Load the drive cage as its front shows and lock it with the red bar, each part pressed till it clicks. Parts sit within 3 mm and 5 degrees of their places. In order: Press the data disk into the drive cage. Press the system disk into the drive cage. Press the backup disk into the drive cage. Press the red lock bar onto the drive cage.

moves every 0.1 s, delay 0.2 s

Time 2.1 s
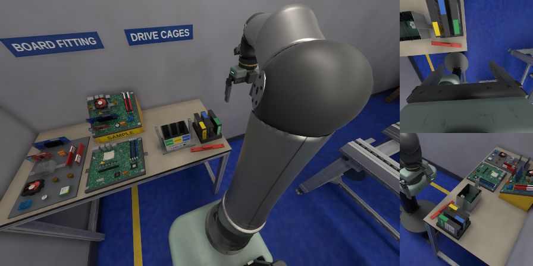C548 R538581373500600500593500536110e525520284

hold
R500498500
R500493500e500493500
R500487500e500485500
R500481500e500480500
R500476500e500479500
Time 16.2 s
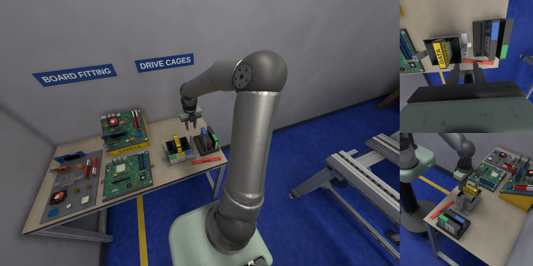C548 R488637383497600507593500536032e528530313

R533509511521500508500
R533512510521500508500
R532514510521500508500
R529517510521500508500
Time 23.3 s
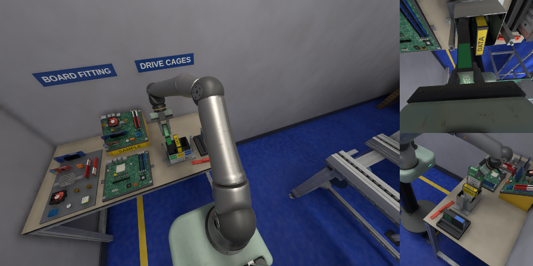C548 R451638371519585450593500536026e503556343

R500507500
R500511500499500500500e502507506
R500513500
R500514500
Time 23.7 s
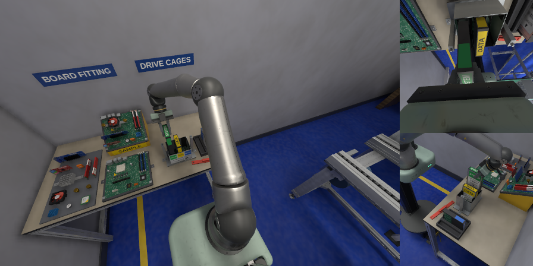C548 R451640371519585450593500536026e503558344

R500514500
R500513500
R500513500
R500517500
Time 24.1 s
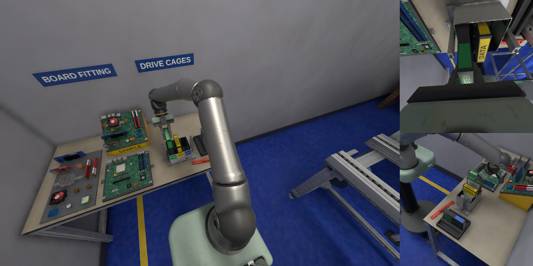C548 R451648371519585450593500536026e502561346

R500521500
R500527500
R500530499
R500525499
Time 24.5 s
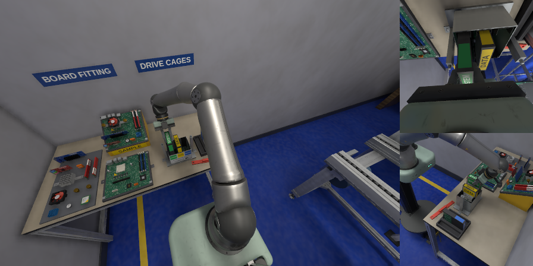C548 R451658371519585450593500536026e501566349

R501517499
R501512498
R501513498
R501514498
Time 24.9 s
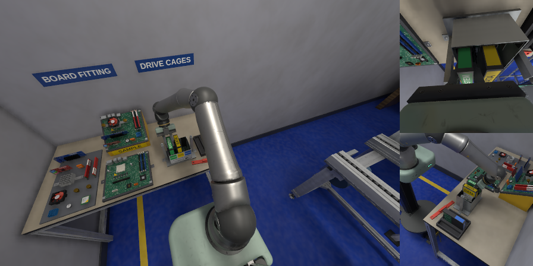C548 R451665371519585450593500536026e499569351

R501513498
R501506499
R500499500e504501501
R500498500
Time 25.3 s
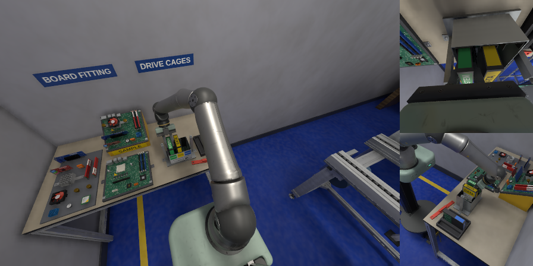C548 R451665371519585450593500536026e499569351

hold
hold
R500499500500500500510
R500499500500500500506
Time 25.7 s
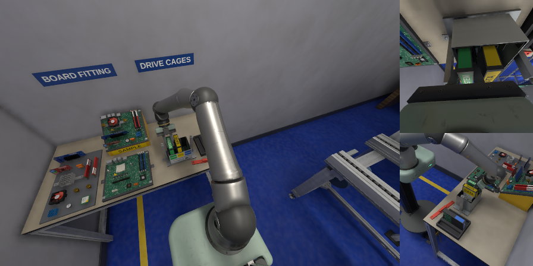C548 R451665371519585450593500536026e500569351

hold
hold
R500495499
R500485499
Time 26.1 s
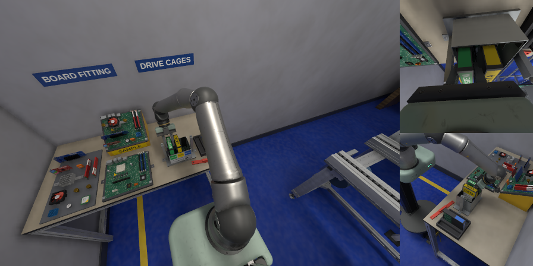C548 R451665371519585450593500536032e500569350

R502473501501506496500
R504463503502517489500
R507459504504527483500
R513459509505533479500
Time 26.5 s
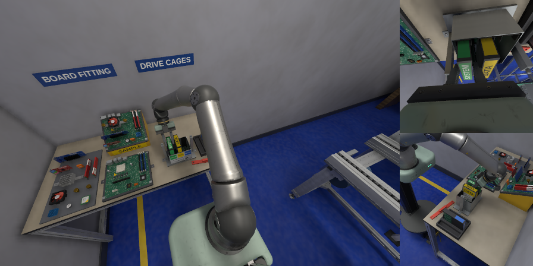C548 R452656371519584450596495529032e500563347

R519466512506535476500
R523473515506536475500e500492494
R527478518506536475500e503497498
R532485521506535475500
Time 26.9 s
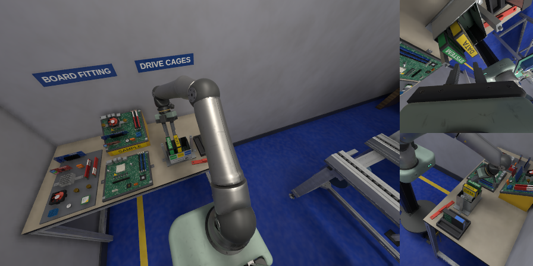C548 R460639376521582447587459471032e500557342

R533493522506535475500
R533498522507535474500
R534503523507534473506
R533507522507534473500
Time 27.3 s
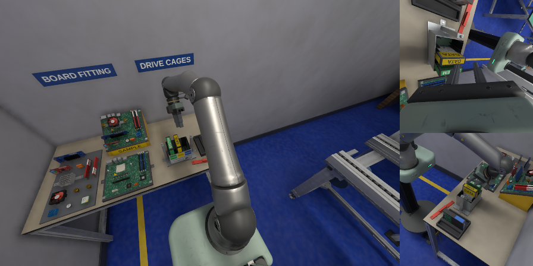C548 R472634385521580443546441434032e500558343

R533512522507534474500
R532515521507533473500
R530520520507533472500
R528523518508532472500
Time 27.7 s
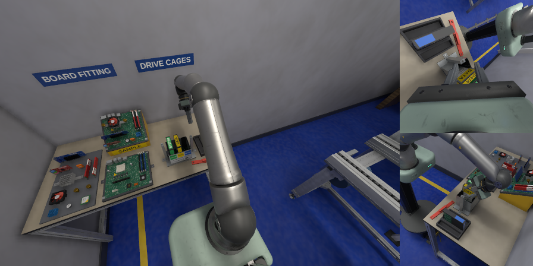C548 R488639396523576439473445421038e499566349

R526527517508532471500
R521531514508532471500
R517533511507529474500e502532513
R513532508506522479500
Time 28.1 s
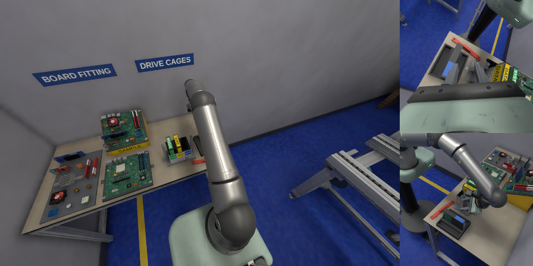C548 R500651403524573436420478444038e499580355

R509528505504514487500
R503521502502506495500
R501512501
hold
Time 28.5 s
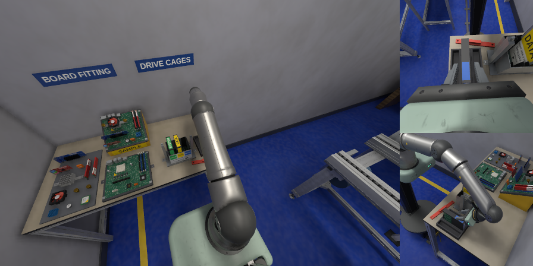C548 R504662405525572435407499464038e499591359

hold
hold
hold
R500510500
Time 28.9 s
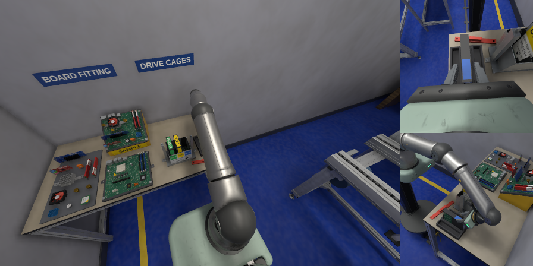C548 R504664406525572435407499464038e499592359

R501521501
R501529501
R500532500
R500529500
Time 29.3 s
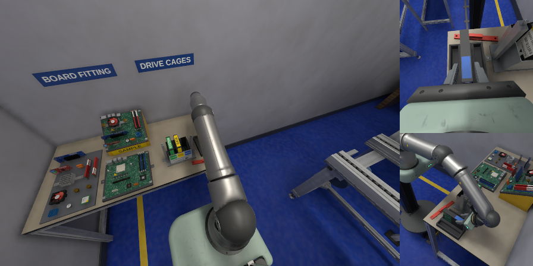C548 R504672406525572435407499464038e499597360

R500523500
R500512500
hold
R500500500
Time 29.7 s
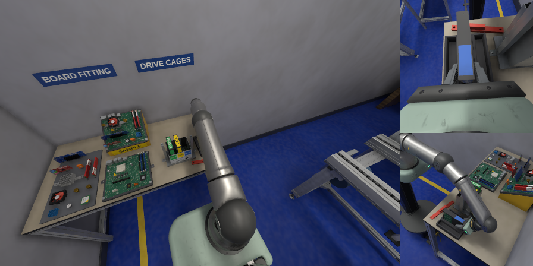C548 R504682406525572435407499464038e499604361

R500501500500500499462
hold
R500500499500500500500
hold
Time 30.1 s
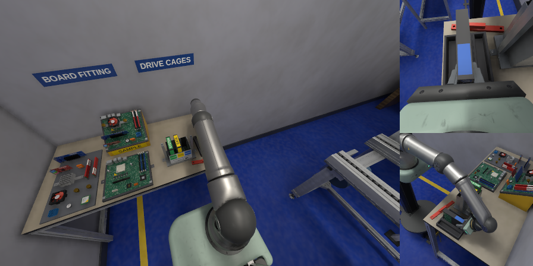C548 R504682406525572435407500464026e499604362

R500499500
R500492500
R500482500501500500500
R499467500502500501500
